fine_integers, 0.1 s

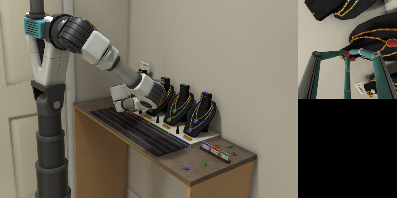R 687 -8 191, 100 -7 1, 7 86 -50, 12, tips 0 -12 199, 11 7 199, -11 7 199. Base. Camera -651 -1277 722, 66 68 -32, 72 -69 4
68719,-763,19114,-3565,15426,-4747,1247,0,-1184,19883,1109,658,19891,-1135,670,19889,0,0,0

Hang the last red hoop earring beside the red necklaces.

69185,-808,18586,-3555,15438,-4757,58,0,-520,19677,220,338,19591,-306,216,19586,-5,10,-1
